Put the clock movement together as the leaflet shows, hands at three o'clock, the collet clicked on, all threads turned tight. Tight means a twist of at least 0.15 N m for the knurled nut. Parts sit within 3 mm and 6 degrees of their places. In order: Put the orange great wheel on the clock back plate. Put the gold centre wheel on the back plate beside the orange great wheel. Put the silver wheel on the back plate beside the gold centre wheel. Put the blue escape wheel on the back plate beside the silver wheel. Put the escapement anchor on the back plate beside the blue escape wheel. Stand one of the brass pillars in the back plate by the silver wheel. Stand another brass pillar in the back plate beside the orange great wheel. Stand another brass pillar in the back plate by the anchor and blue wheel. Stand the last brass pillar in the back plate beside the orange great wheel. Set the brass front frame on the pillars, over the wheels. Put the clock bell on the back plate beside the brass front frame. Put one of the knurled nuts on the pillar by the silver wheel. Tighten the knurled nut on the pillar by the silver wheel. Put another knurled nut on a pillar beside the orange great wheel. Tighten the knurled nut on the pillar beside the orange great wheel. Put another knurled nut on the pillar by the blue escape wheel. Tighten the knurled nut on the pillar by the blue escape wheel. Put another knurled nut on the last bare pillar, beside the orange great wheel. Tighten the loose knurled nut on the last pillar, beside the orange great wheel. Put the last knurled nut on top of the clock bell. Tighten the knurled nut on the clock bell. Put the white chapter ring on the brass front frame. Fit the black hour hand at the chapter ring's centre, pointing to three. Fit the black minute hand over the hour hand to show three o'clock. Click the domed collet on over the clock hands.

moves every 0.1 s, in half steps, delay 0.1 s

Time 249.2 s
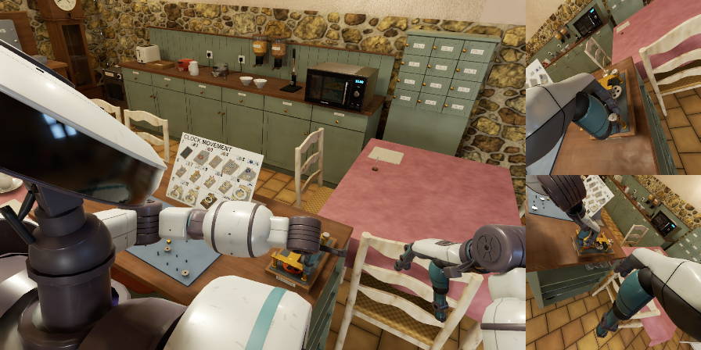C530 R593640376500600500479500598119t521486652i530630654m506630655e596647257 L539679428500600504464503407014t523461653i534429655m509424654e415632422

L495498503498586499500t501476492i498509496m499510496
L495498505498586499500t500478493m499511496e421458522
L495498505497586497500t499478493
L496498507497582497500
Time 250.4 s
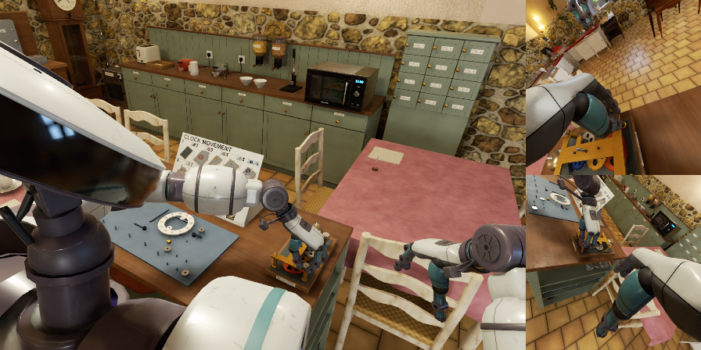C530 R593640376500600500479500598119t521486652i530630654m506630655e597647257 L537679428503600499409503542011t524457653i534428654m509424655e403613431

L506500507500580500500e579506492
L506500507500584500500t495481493e592506489
L508500506498586501500e604498486
L507500504498586501500e613490481
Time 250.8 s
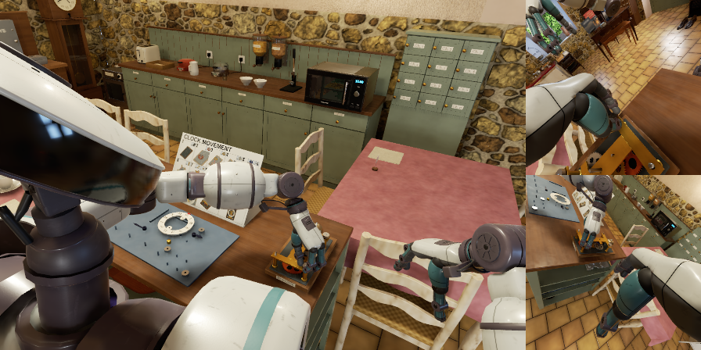C530 R593640376500600500479500598119t521486652i530630654m506630655e597647257 L537679429502600497449504586011t525457653i534428654m509424655e421614428

L507500504500586500500
L509500502501586502500
L508500500501586502500e612472469
L508498498502588501500t493481493i498511496e605468467
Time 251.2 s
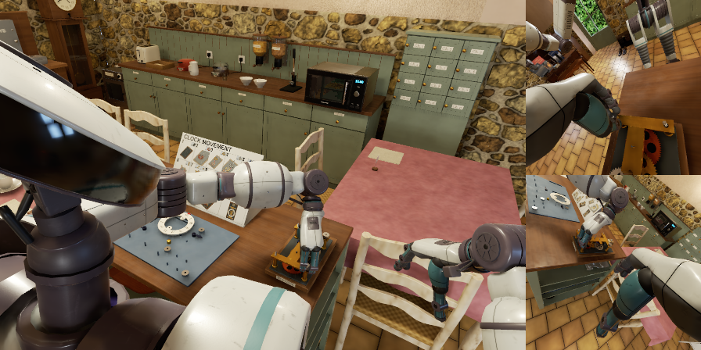C530 R593640376500600500479500598119t521486652i530630654m506630655e597646257 L538679429501600496502504600011t525457653i534427654m509424654e437612424

L506498498502588501500e594470465
L506498498502588501500
L504498499502586501500
L503498497502584501500e552470476
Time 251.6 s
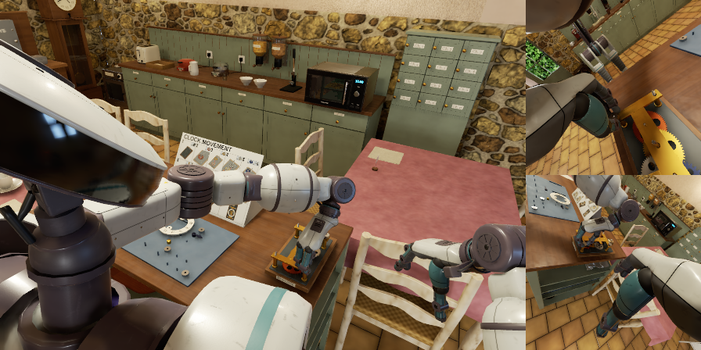C530 R593640376500600500479500598119t521486652i530630654m506630655e597647257 L539679429499600497566503575011t522457653i534425655m509426654e458606416

L501498498503582503500
L502498499503564503500
L500498500501538502500i498514495
L499498502500520500500
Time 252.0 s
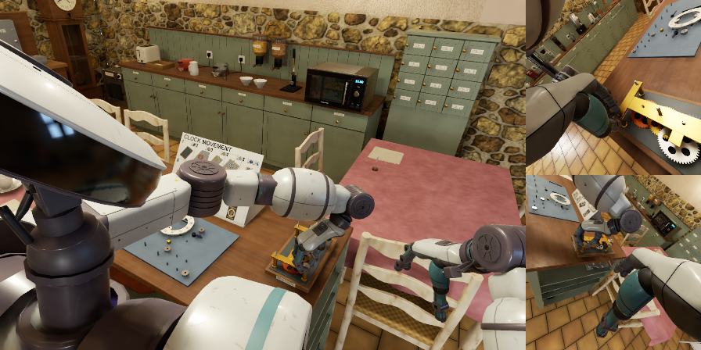C530 R593640376500600500479500598119t521486652i530630654m506630655e596647257 L539679429497600498592504539012t523458653i534424655m508427654e463601414

L499498502
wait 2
Lt496487496i498510497m500505498
Lt499497499i499502499m500501499
Lt500501500i500499500m500499500
hold
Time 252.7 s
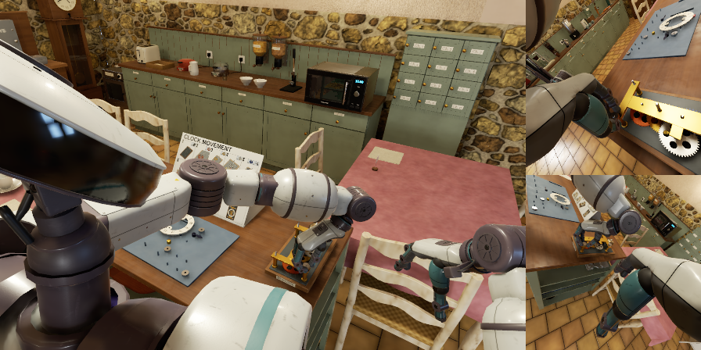C530 R593640376500600500479500598119t521486652i530630654m506630655e596647257 L539679429497600498593503536013t524459653i535424655m508427654e463601414

Lt499501500i500499500m500499500
Lm500499500
Lt499503500i500496500m500497500
Lt498505500i499495500m501494500
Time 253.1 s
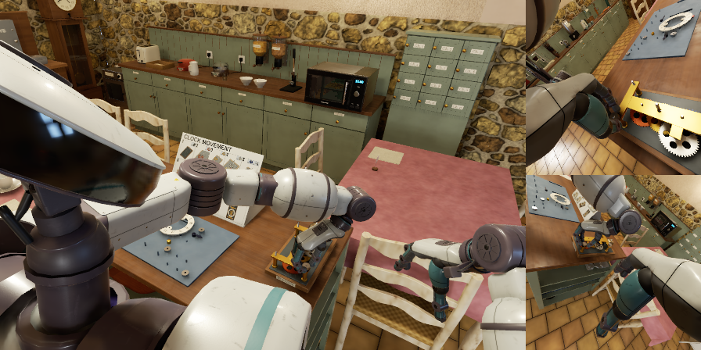C530 R593640376500600500479500598119t521486652i530630654m506630655e596647257 L539679429497600498594503535018t524461653i535422655m508424654e463601414

Lt498506500i499496500m501493500
Lt498503500m501495500
Li499500500m500499501
hold
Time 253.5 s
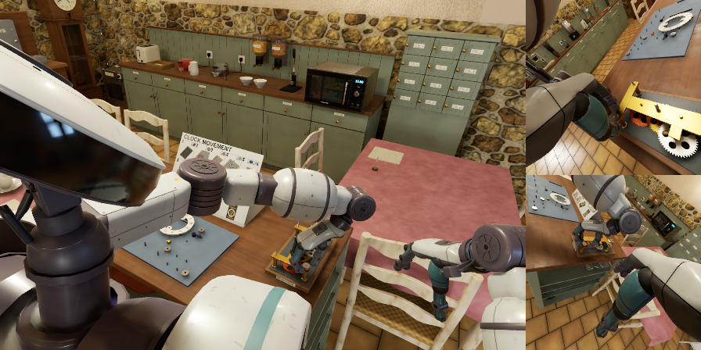C530 R593640376500600500479500598119t521486652i530630654m506630655e596647257 L539679429497600498594503535028t522466653i534418655m509417654e463601414

L500496500t500499500m500501500
L500486500e501482504
L498476501500498500500t500501500i500498500m500499500e498474509
L495470503500494500500t500502500m500498500e492474510
L484476510500486500500e481484515
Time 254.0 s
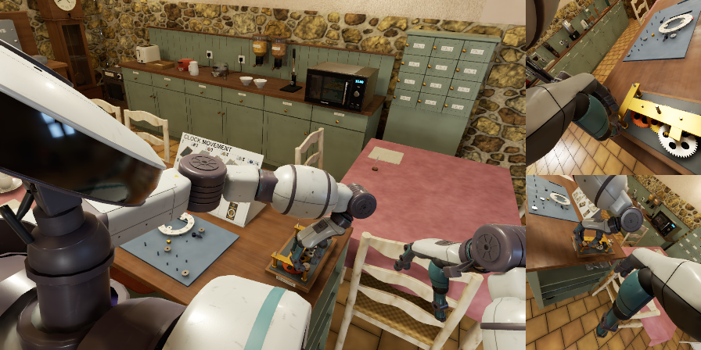C530 R593640376500600500479500598119t521486652i530630654m506630655e597647257 L539676429497600498593503536028t522466653i534417655m509418655e463597416

L463484524502472499500e459494525
L443498535500458500500e437508535
L432500542500450500500e423510538
L429500545499446498500e419496539
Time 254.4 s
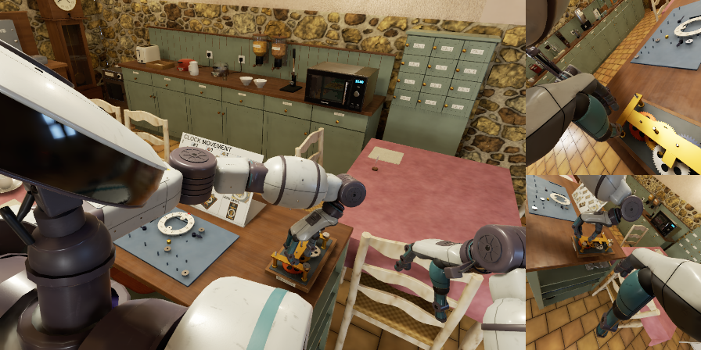C530 R593641376500600500479500598119t521486652i530630654m506630655e596647257 L530673434497600499582503557031t521467653i534416655m509416655e451597422

L429498545499444498500e414484537
L429500545499442498500e412492533
L431502543500444500500e407506530
L429500545499444498500e402508528
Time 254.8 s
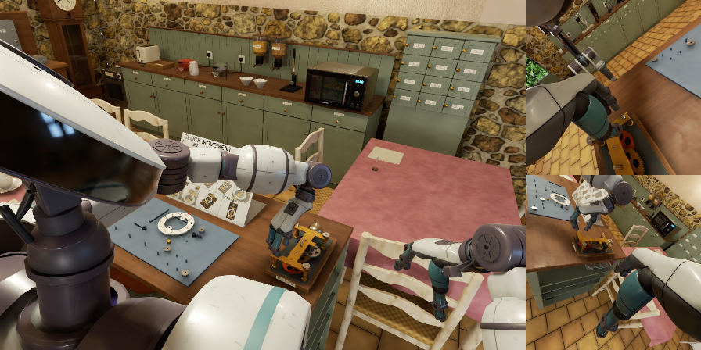C530 R593640376500600500479500598119t521486652i530630654m506630655e596647257 L515673444498600499552501585031t521467653i534416655m509416655e432595430

L429500545499444498500e398506522
L428498548499444498500e399504516
L429500543499444498500e398506512
L429502543499444498500e397506508
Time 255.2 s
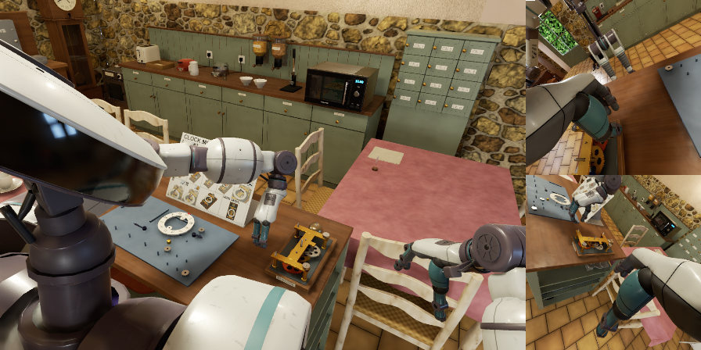C530 R593640376500600500479500598119t521486652i530630654m506630655e596647257 L501673454499600500514500599031t521467653i534416655m509416655e410596434

L431502543499444498500e397516502
L429500545499444498500
L429500545499446498500
L429500545499446496500
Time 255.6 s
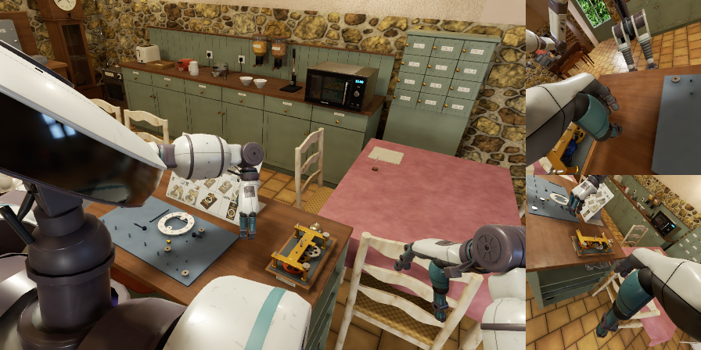C530 R593640376500600500479500598119t521486652i530630654m506630655e596647257 L486673463499600500472500596031t521467653i534416655m509416655e389598433

L431500543499444496500e401502486
L429500543499444498500e405496483
L429500545499446498500e410496478
L429506545499446498500e413500475
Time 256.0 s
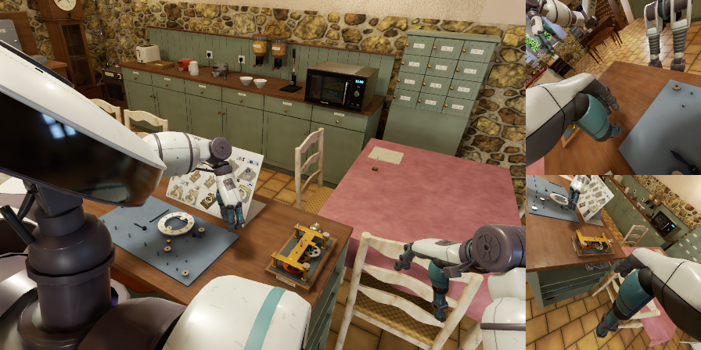C530 R593640376500600500479500598119t521486652i530630654m506630655e596647257 L471673473501600499436501577031t521467653i534416655m509416655e369598430

L429520545499444498500e416506472
L431540543499444498500e422514471
L431554543499446498500e430518469
L432560542499448498500e439520470
